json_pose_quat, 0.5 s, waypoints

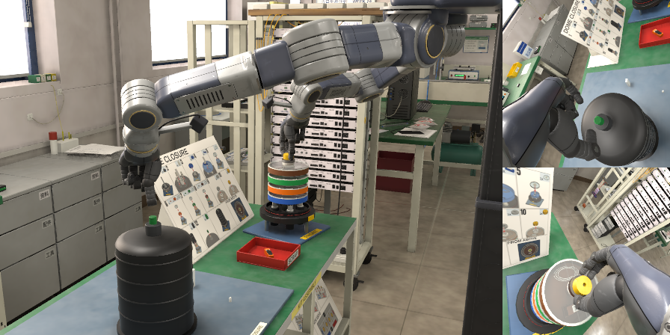R 479 -141 246, 0 0 -100, 60 -80 0, 34, tips 14 22 125, 24 71 125, 6 71 125, -10 41 62, -22 40 55. L 510 509 278, 0 0 -100, -64 77 0, 30, tips 16 -16 107, 16 -78 107, 7 -44 74, -10 -40 66, -21 -39 59. Base. Camera -111 1341 611, 42 -87 -25, -90 -44 0
{"right": {"position": [0.479, -0.141, 0.246], "rotation": [0.001, 0.949, 0.314, 0.001], "gripper": 0.034, "thumb": [0.014, 0.022, 0.125], "index": [0.024, 0.071, 0.125], "middle": [0.006, 0.071, 0.125], "ring": [-0.010, 0.041, 0.062], "little": [-0.022, 0.040, 0.055]}, "left": {"position": [0.510, 0.509, 0.278], "rotation": [0.000, -0.339, 0.941, 0.002], "gripper": 0.030, "thumb": [0.016, -0.016, 0.107], "index": [0.016, -0.078, 0.107], "middle": [0.007, -0.044, 0.074], "ring": [-0.010, -0.040, 0.066], "little": [-0.021, -0.039, 0.059]}, "base": [0.000, 0.000, 0.000]}

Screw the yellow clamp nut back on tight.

{"right": {"position": [0.480, -0.141, 0.246], "rotation": [0.001, 0.698, 0.716, -0.002], "thumb": [0.015, 0.022, 0.125], "ring": [-0.010, 0.041, 0.065], "little": [-0.021, 0.039, 0.060]}, "left": {"thumb": [0.015, -0.016, 0.107], "index": [0.016, -0.077, 0.108], "ring": [-0.010, -0.040, 0.065], "little": [-0.022, -0.039, 0.059]}}
